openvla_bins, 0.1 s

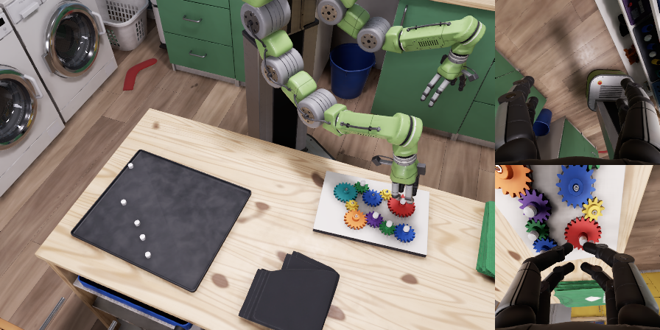R 466 86 1249, 27 69 67, 46 -70 54, 14, tips 18 -14 146, 18 16 146, -18 12 147, -18 -13 147. L 698 -258 1518, 4 62 78, -85 43 -30, 126, tips 18 74 147, 18 -74 147, -18 -74 147, -18 74 147. Base. Camera 1148, -4 -62 -78

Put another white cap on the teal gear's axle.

110 130 126 127 136 136 46 128 128 128 128 128 128 128 128 128 128 128 128 128 128 128 128 128 128 255 128 128 128 128 128 128 128 128 128 128 128 128 128 128 128
